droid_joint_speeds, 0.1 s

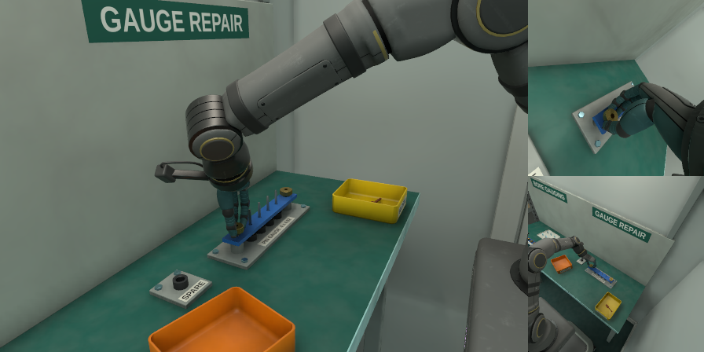R joints -37 37 -16 85 -30 66 109, 524 108 855, 0 1 -100, 33 -95 0, 18, tips 13 24 104, 20 54 105, 5 54 105. Torso joints 461. Base. Camera 199 552 1142, 48 -80 -35, -86 -51 -3

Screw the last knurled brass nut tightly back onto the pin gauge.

[0.31, 0.86, -0.11, -1.47, 0.84, 1.43, 1.04, 0.95, -0.005, -0.033, 0.011, 0.001, 0.012, 0.002, 0.004, 0.011, 0.006, 0.000, 0.000, 0.000, 0.00]
